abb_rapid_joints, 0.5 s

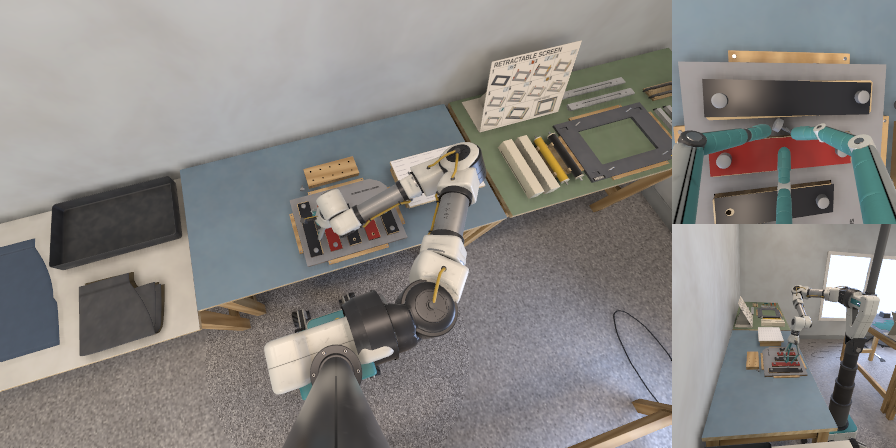R joints 87 44 -123 132 51 -62 131, 431 -92 65, 17 11 -98, 85 -52 9, 24, tips 0 -24 200, 14 8 200, -13 8 201. Torso joints 500. Base. Camera 30 -25 1139, 34 -11 -93, -30 -95 0
MoveAbsJ [87.0,43.9,-123.5,132.4,51.1,-61.6,131.4], vmax, fine, tool0;
g_MoveTo 23.9;
Set_thumb [0.0,-23.8,199.7];
Set_index [14.1,8.1,200.4];
Set_middle [-12.8,7.7,200.6];
Set_torso [500.0];
Set_base [0.0,0.0,0.0];

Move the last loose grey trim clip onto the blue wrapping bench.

g_MoveTo 12.0;
Set_thumb [0.0,-24.5,199.7];
Set_index [5.1,3.1,199.4];
Set_middle [-5.8,2.7,199.6];
Set_base [0.1,0.1,0.0];
